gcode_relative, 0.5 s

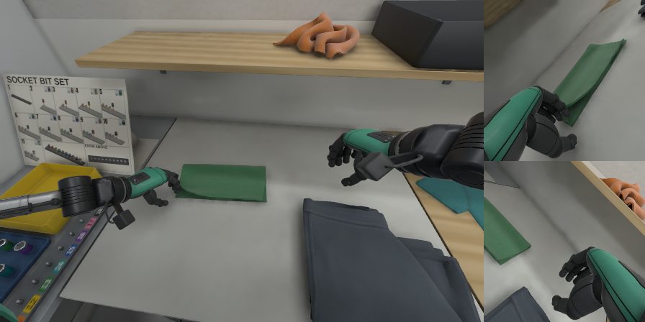R 442 -151 984, 16 5 -99, 93 34 17, 32, tips 15 23 125, 21 70 125, 4 71 125, -13 71 122, -27 72 110. L 432 268 832, 22 -13 -97, -86 45 -25, 31, tips 15 -24 125, 21 -69 126, 3 -70 126, -13 -71 122, -28 -73 109. Base. Head 8 38. Camera 141 12 1295, 70 11 -71, 14 -99 -2

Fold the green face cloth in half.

T1 G91 G1 X0.0 Y0.0 Z0.0 A0.0 B0.0 C0.0 S32.0
T2 G91 G1 X-4.0 Y2.8 Z-1.5 A1.2 B1.2 C0.0 S40.7
T2 M100 (thumb) -0.2 2.6 0.0
T2 M100 (index) 0.2 -5.6 0.1
T2 M100 (middle) 0.3 -5.5 0.3
T2 M100 (ring) 0.0 -2.4 -0.1
T2 M100 (little) -0.1 -2.9 0.0
